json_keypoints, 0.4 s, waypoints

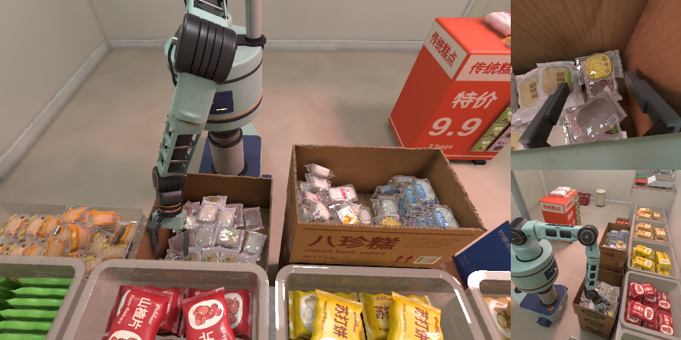R 608 -91 560, 57 -4 -82, -5 -100 1, 80. Camera 936 187 1338, -64 -3 -77, -4 100 -1
{"arm": {"points": [540.0, -86.1, 658.3, 611.1, -41.1, 559.2, 605.6, -140.9, 560.4]}}

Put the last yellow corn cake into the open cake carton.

{"arm": {"points": [566.0, -94.9, 620.1, 636.6, -49.6, 520.7, 632.9, -149.5, 523.0]}}
